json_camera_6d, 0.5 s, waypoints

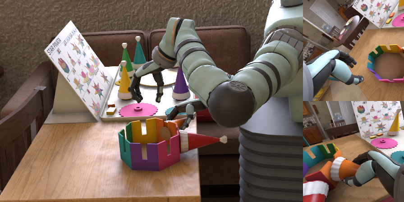R 75 81 1563, -42 83 -36, -76 -10 65, 40, tips 13 13 104, 17 68 105, 3 64 105. L -7 -8 1322, 7 92 38, 95 6 -31, 36, tips 13 -15 105, 18 -64 105, 3 -64 105. Base. Camera 716, -7 -92 -38
{"right": {"position": [0.075, 0.081, 1.563], "rotation": [-0.499, -0.548, -0.671, -0.757, -0.101, 0.646], "gripper": 0.040, "thumb": [0.013, 0.013, 0.104], "index": [0.017, 0.068, 0.105], "middle": [0.003, 0.064, 0.105]}, "left": {"position": [-0.007, -0.008, 1.322], "rotation": [0.307, -0.383, 0.871, 0.949, 0.061, -0.308], "gripper": 0.036, "thumb": [0.013, -0.015, 0.105], "index": [0.018, -0.064, 0.105], "middle": [0.003, -0.064, 0.105]}, "base": [0.000, 0.000, 0.000]}

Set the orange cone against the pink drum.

{"right": {"position": [0.094, 0.079, 1.563], "rotation": [-0.548, -0.573, -0.609, -0.583, -0.260, 0.770], "gripper": 0.025, "thumb": [0.015, 0.031, 0.101], "index": [0.017, 0.054, 0.104], "middle": [0.003, 0.060, 0.104]}, "left": {"position": [-0.007, -0.008, 1.322], "rotation": [0.307, -0.382, 0.872, 0.949, 0.061, -0.308], "gripper": 0.036, "thumb": [0.013, -0.014, 0.105], "index": [0.018, -0.064, 0.105], "middle": [0.004, -0.063, 0.105]}, "base": [0.000, 0.000, 0.000]}
